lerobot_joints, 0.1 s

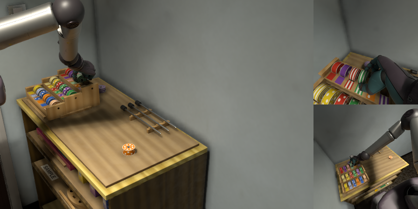R joints 29 74 51 108 18 -23 -33, 550 212 119, -4 55 -84, 100 6 -1, 26, tips 15 18 124, 15 73 125, 6 45 66, -10 41 59, -22 41 53. Torso joints 721. Base. Camera -114 -1224 784, 54 70 -46, 79 -61 0
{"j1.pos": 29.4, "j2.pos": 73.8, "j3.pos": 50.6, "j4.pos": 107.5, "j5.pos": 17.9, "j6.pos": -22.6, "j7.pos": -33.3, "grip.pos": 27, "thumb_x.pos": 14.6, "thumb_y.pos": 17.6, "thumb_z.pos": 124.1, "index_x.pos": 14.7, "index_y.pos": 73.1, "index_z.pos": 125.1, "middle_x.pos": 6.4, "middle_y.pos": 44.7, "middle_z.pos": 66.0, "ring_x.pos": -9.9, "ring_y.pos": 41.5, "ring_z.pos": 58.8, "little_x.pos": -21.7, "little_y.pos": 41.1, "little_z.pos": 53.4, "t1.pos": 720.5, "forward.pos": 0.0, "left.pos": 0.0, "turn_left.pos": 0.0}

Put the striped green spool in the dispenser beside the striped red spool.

{"j1.pos": 31.7, "j2.pos": 77.3, "j3.pos": 51.9, "j4.pos": 107.1, "j5.pos": 14.2, "j6.pos": -22.6, "j7.pos": -33.1, "grip.pos": 12, "thumb_x.pos": 15.1, "thumb_y.pos": 24.0, "thumb_z.pos": 124.0, "index_x.pos": 15.9, "index_y.pos": 66.6, "index_z.pos": 124.3, "middle_x.pos": 6.5, "middle_y.pos": 44.7, "middle_z.pos": 65.9, "ring_x.pos": -9.9, "ring_y.pos": 41.6, "ring_z.pos": 58.5, "little_x.pos": -20.9, "little_y.pos": 40.5, "little_z.pos": 53.8, "t1.pos": 720.7, "forward.pos": -0.1, "left.pos": -0.1, "turn_left.pos": 0.0}
